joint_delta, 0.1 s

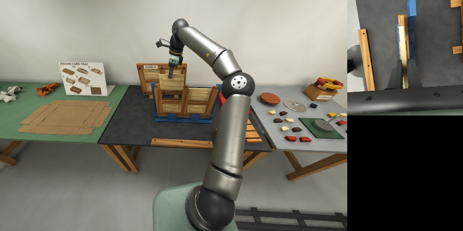R joints 33 50 82 59 139 -95 -49, 636 58 374, 4 22 -97, 98 -20 -1, 8. Torso joints 514. Base. Head -9 47. Camera 11 137 706, 67 -11 -73, -16 -99 0

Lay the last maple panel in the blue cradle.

R522511499553496541510492 B500500500
